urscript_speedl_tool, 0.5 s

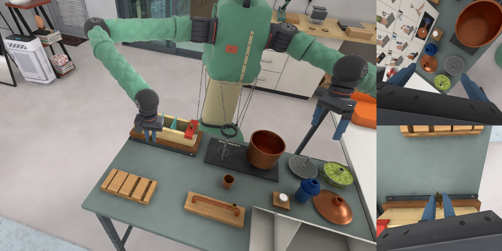R -125 674 616, 0 100 0, -100 0 9, 17. L 516 482 522, -5 94 -34, -3 34 94, 110. Base. Camera 1525, 4 69 73, 100 -6 0

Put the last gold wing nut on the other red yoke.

speedl(in_tool([-0.173, 0.088, -0.096, 0.00, 0.00, -0.55]), a=5) # right
rq_move(255) # right
speedl(in_tool([0.001, 0.000, -0.001, 0.00, 0.00, 0.00]), a=5) # left
rq_move(0) # left
set_base([0.000, 0.000, 0.000])
